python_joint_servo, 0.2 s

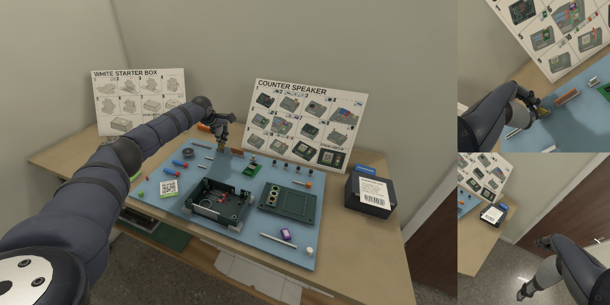R joints -11 130 22 114 104 -51 43, 500 -304 312, 0 0 -100, 100 0 0, 96, tips 15 -12 123, 21 106 124, 4 106 125, -13 107 122, -28 104 102. L joints 72 46 -65 48 67 -53 10, 719 473 64, 0 0 -100, -99 -15 0, 0, tips 16 -40 124, 28 -50 124, 7 -52 125, -10 -41 58, -21 -40 53. Torso joints 633. Base. Head 33 37. Camera 123 48 559, 67 43 -60, 54 -84 0
right.servo_j([-0.187, 2.264, 0.387, 1.997, 1.815, -0.897, 0.758])
right.gripper.move(0.096)
right.move_thumb(0.015, -0.012, 0.123)
right.move_index(0.021, 0.106, 0.124)
right.move_middle(0.004, 0.106, 0.125)
right.move_ring(-0.013, 0.107, 0.122)
right.move_little(-0.028, 0.104, 0.102)
left.servo_j([1.250, 0.801, -1.133, 0.840, 1.165, -0.930, 0.174])
left.gripper.move(0.000)
left.move_thumb(0.016, -0.040, 0.124)
left.move_index(0.028, -0.050, 0.124)
left.move_middle(0.007, -0.052, 0.125)
left.move_ring(-0.010, -0.041, 0.058)
left.move_little(-0.021, -0.040, 0.053)
torso.move(0.633)
base.move(0.000, 0.000, 0.000)
head.move(0.575, 0.645)

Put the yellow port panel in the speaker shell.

right.servo_j([-0.186, 2.264, 0.387, 1.998, 1.815, -0.898, 0.759])
left.servo_j([1.237, 0.871, -1.125, 0.991, 1.149, -0.959, 0.261])
left.move_thumb(0.020, -0.073, 0.105)
left.move_index(0.020, -0.036, 0.117)
left.move_middle(0.005, -0.036, 0.115)
left.move_ring(-0.010, -0.042, 0.057)
left.move_little(-0.021, -0.041, 0.052)
head.move(0.573, 0.645)
